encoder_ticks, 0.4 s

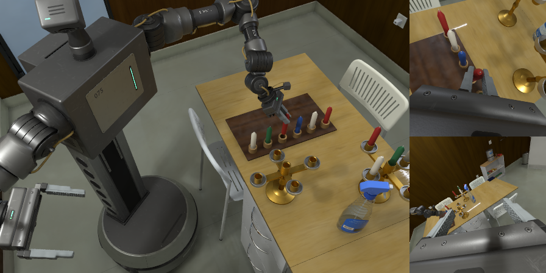R joints -25 79 87 137 -65 20 -53, 391 -398 579, 80 52 -30, 49 -86 -16, 110. L joints 86 63 -112 114 -40 -46 -42, 558 421 157, 63 13 -76, 21 -98 0, 19. Torso joints 772. Camera 792 -488 1195, -36 51 -78, 86 51 -6
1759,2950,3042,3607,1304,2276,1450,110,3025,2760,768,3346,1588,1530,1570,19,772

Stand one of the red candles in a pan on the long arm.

1758,2949,3041,3606,1304,2277,1447,110,3141,2675,821,3353,1372,1607,1728,0,772
